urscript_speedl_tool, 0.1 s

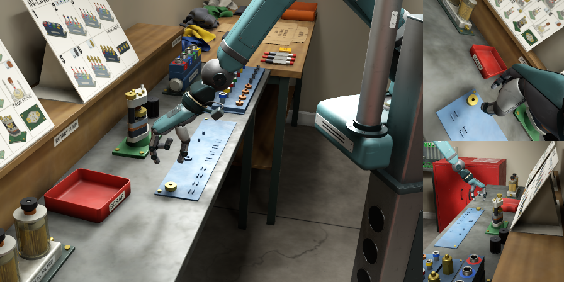R -85 586 1146, 0 100 0, -99 0 -12, 25, tips 16 19 124, 15 75 125, 7 44 74. Base. Camera 1472, 1 42 91, 100 -3 0

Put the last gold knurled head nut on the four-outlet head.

speedl(in_tool([0.038, -0.008, 0.106, 0.00, 0.00, 0.00]), a=5)
rq_move(189)
set_thumb([0.000, 0.000, 0.000])
set_index([0.000, 0.000, 0.000])
set_middle([0.000, 0.000, 0.000])
set_base([0.000, 0.000, 0.00])
